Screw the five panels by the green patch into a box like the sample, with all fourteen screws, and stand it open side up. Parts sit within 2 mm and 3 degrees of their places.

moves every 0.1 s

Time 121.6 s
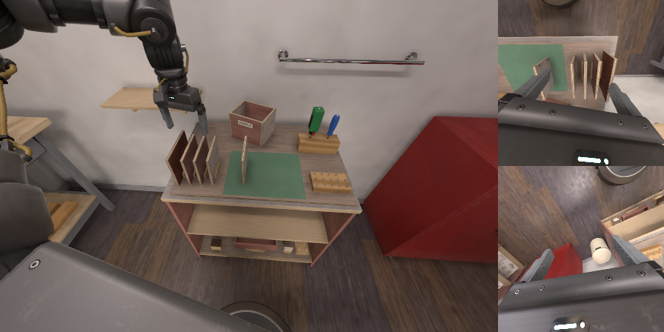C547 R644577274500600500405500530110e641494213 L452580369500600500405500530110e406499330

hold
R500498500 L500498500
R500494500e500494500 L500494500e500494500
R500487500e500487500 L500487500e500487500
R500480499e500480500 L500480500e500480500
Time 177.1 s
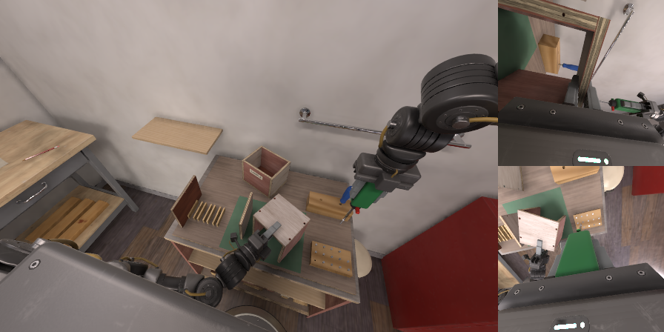C547 R576599320500600500596500471042e620509282 L527651326574499568499400499011e416637279

hold
hold
R493500505
R485500510
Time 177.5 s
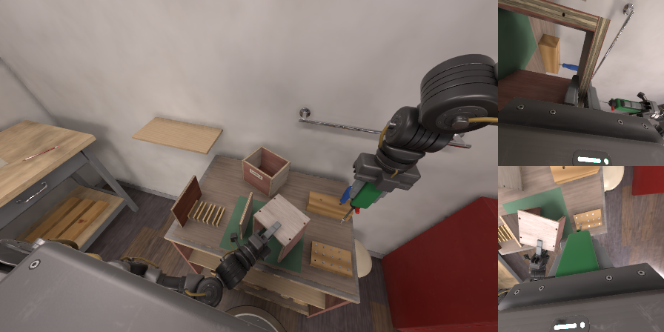C547 R575599320500600500596501471042e619509283 L527651326574499568499400499011e416637280

R471501518
R461502525
R453503530
R451503532
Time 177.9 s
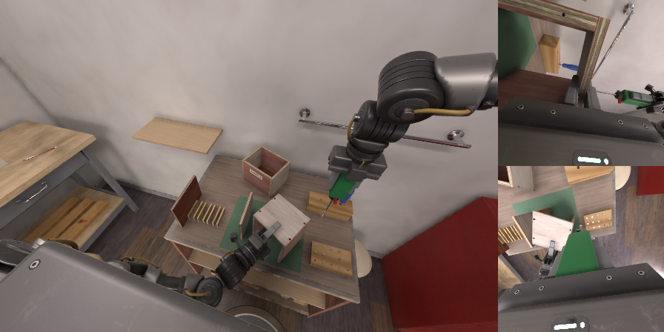C547 R561600329500600500596500471042e606511292 L527651326574499568499400499011e416637279

R449504532e447505526
R450505531e445506523
R451507531e445509520
R453508531e445512517
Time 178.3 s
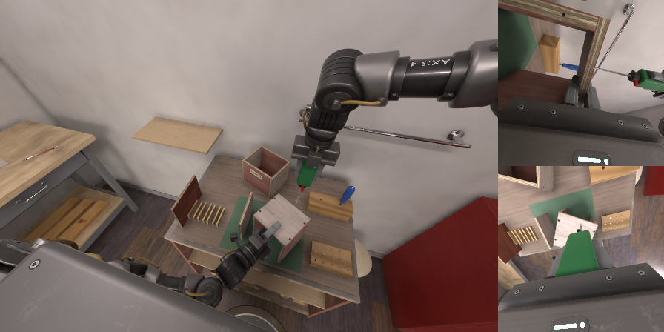C547 R540602342500600500596500471042e584514302 L527651326574499568499400499011e416637279

R458509527e449512513
R466507522
R479504514
R491502507
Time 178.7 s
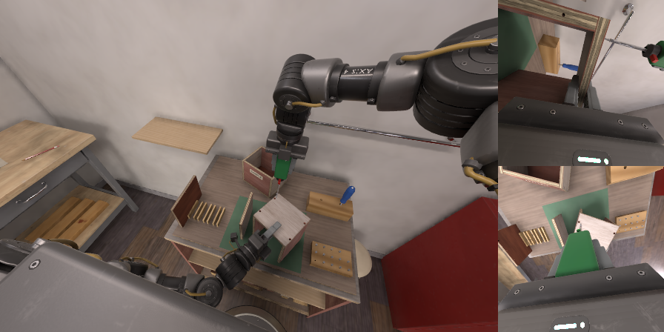C547 R526606351500600500596500471042e566519306 L527651326574499568499400499011e416637279

hold
R501499501
hold
hold
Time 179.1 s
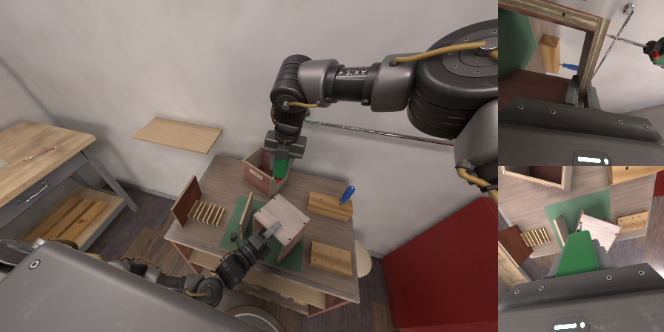C547 R525606352500600500596501471042e565519307 L527651326574499568499400499011e416637279

hold
R500499500
hold
R500501500
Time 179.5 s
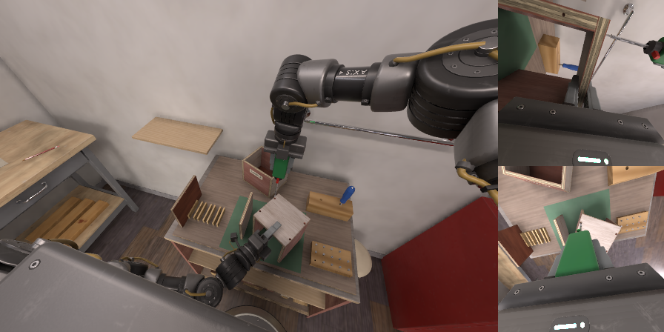C547 R525606352500600500596500471042e565519306 L527651326574499568499400499011e416637279

R500503500
R500507501
R500509501
R500511501
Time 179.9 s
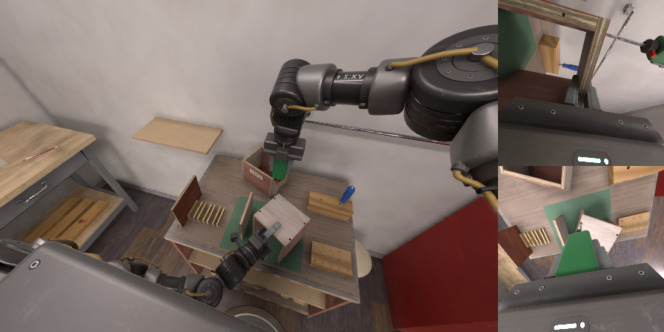C547 R525609352500600500596500471042e565521307 L527651326574499568499400499011e416637279

R501511500
R501509500
R501505500
R500503500
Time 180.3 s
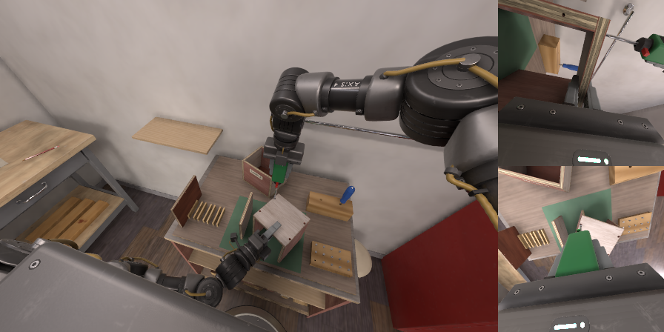C547 R525612352500600500596500471042e565523308 L527651326574499568500400500011e416637279

L500503500
R500503501
hold
hold
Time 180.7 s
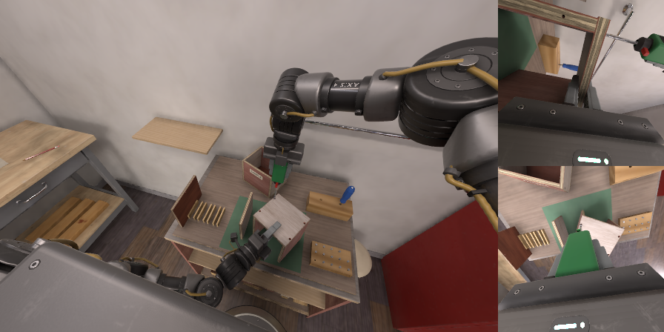C547 R525612352500600501596500471042e565523308 L527651326573499568499400499011e416637280

hold
R501504500
hold
R501505501
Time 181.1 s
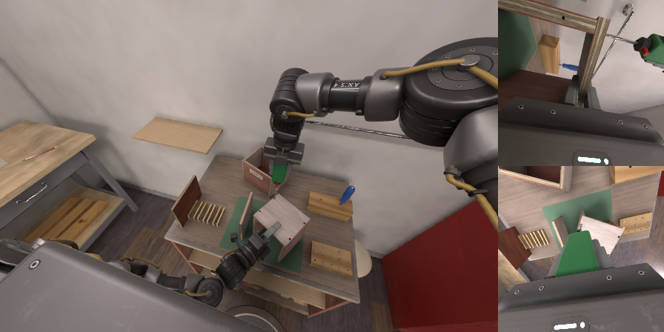C547 R525612352500600501596501471042e566523308 L527651326573499568499400499011e416637280

hold
R500506501
hold
hold
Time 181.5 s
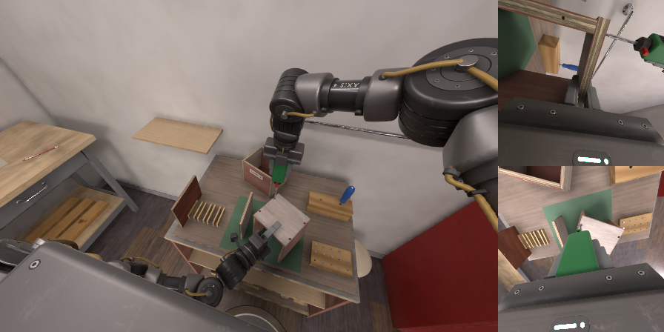C547 R525613352500600501596501471042e565523308 L527651326574499568499400499011e416637280

hold
hold
hold
hold
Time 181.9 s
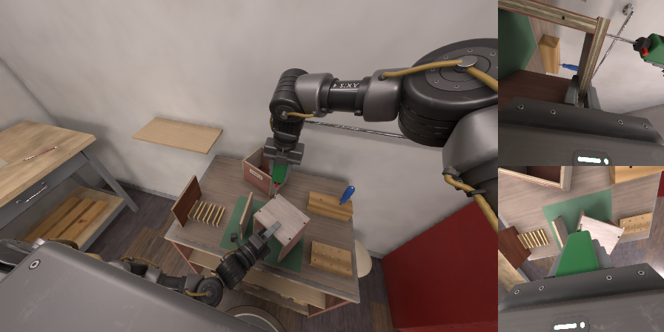C547 R525613352500600501596500471042e565524308 L527651326574499568499400499011e416637280

hold
hold
hold
hold
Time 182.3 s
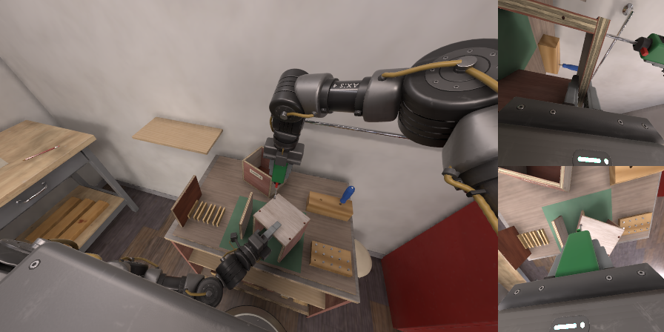C547 R525613352500600501596500471042e565524308 L527651326574499568499400499011e416637280

R500505501
R500506501 L500503501
R500508501
R501509501
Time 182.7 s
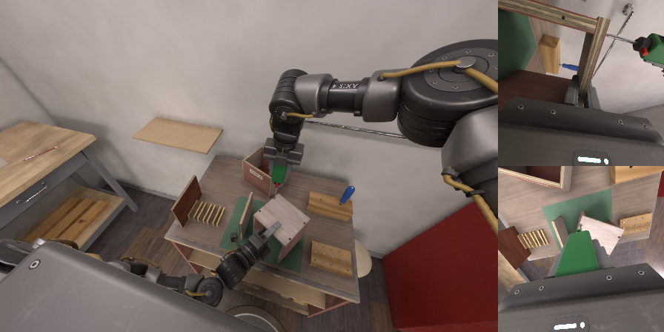C547 R525613352500600501596500471042e565524308 L527651327574499568499400499011e416637280

R501510501
hold
R500511501
hold
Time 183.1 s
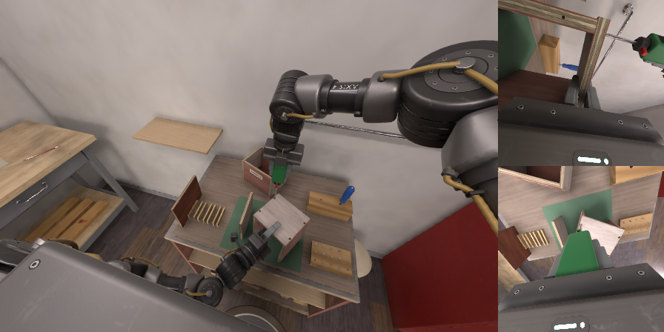C547 R525613353500600501596501472042e565524309 L527651327574499568499400499011e416637280

hold
R501511501
hold
hold
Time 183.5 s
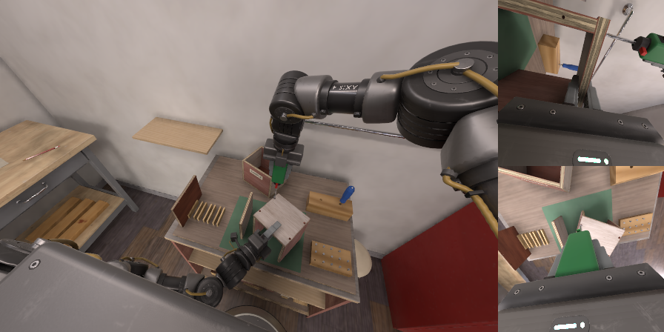C547 R525614353500600501596501472042e565524309 L527651327574499568499400499011e416637280

hold
R500511501
hold
hold
